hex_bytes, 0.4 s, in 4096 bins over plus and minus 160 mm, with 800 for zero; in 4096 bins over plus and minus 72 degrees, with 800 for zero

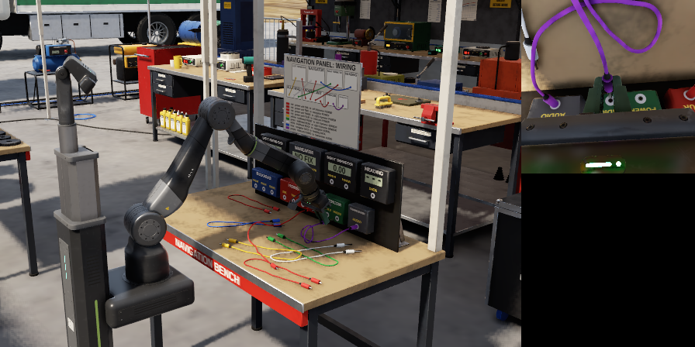R 231 811 2194, 40 87 29, -59 0 80, 12. Base. Camera 878, 0 28 96, 100 0 0

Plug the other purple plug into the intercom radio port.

77D7FD857800800800FFF800800800
